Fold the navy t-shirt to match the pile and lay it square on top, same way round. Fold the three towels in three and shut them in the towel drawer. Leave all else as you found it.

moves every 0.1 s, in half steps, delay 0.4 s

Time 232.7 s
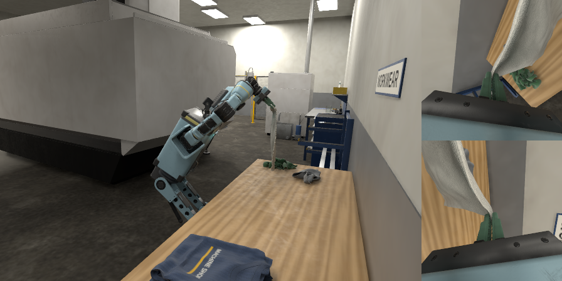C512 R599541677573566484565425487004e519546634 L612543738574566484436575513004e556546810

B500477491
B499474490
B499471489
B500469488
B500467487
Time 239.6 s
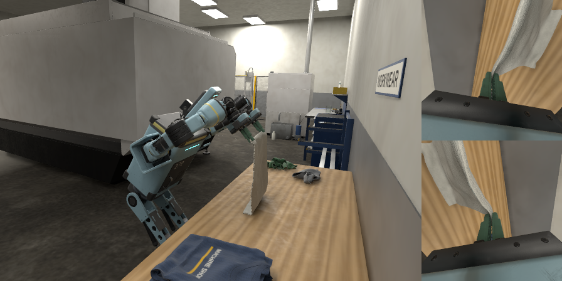C512 R551575567561575473568434470004e466560531 L576577624561574473432567530004e550558711

R547542480499500496500e514522500 L547542480497500496500
R545540480499500494500e516520502 L547540480499500494500
R545540480499500494500e516522502 L545540480499500494500
R543544481499500494500 L543544479497500496500
R543544481497500494500 L545544480497502496500
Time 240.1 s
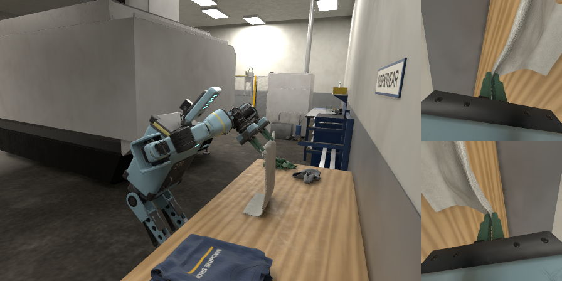C512 R563586562564571471565430471004e470567530 L588588618564571471435570529004e553564708

R545546482 L545544480499502494500
R545546480499500496500 L545544480499500494500
R543546479499500494500 L545546480497500494500
R543546479497500494500 L545546480497500494500
R543544481497500494500 L543546481497500494500
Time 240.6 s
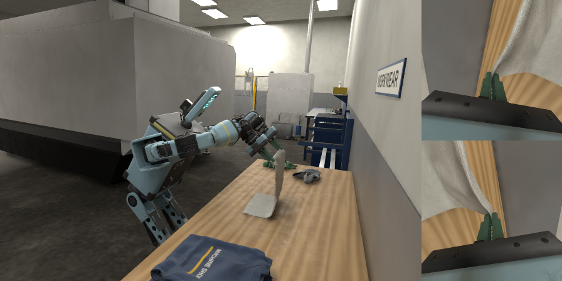C512 R576598556567568470562426473004e475574531 L601600613567568470438573528004e556572705

R542544483497500494500 L541544481e503520480
R540544483499500494500 L541542481497500496500
R539544483499500494500 L540540483497500494500
R539542483497500494500e518524514 L539544483499500494500
R539540483497500494500e518520516 L539542483499500494500
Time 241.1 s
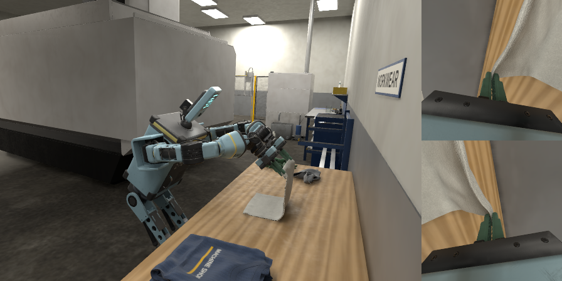C512 R588611551570564469559423474004e480582533 L613613607570564469442577526004e558580699

R536542484499500494500 L537542483497500494500
R534540484499500494500 L536540484497500494500
R534540484497500494500 L534540484
R534540484497500494500 L536540484497500496500
R534540486497500494500 L534540484497500494500
